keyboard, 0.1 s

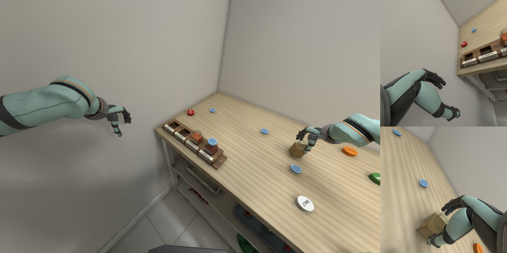R 468 421 341, 0 100 0, 29 0 96, 59, tips 13 3 105, 18 75 106, 3 75 106. L -248 317 344, 0 100 0, -6 0 -100, 57, tips 13 -5 105, 18 -74 106, 3 -74 105. Base. Camera 495, -1 68 73, 100 1 0

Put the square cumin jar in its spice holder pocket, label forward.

R> f6 x8 L> x1
